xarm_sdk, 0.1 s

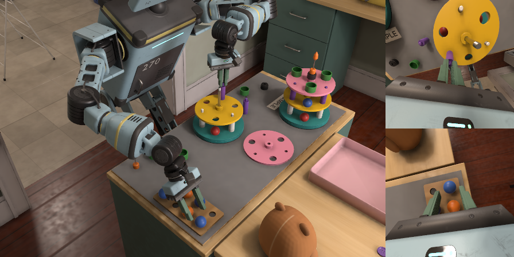R 709 -418 65, 53 0 -85, 0 -100 0, 45. L 426 31 175, 1 0 -100, -50 -86 0, 8. Base. Camera 1229 -957 1022, -53 55 -65, 72 69 -1
right.set_servo_cartesian([709.1, -418.4, 65.4, 179.9, -32.1, -0.1])
right.set_gripper_position(350)
left.set_servo_cartesian([426.3, 31.3, 175.5, -179.9, -0.4, -30.1])
left.set_gripper_position(65)
base.move(0.0, 0.0, 0.0)

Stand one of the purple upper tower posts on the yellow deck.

right.set_servo_cartesian([709.1, -418.6, 64.2, 179.9, -32.0, -0.1])
left.set_servo_cartesian([426.3, 31.2, 165.5, -179.8, -0.1, -30.2])
left.set_gripper_position(2)
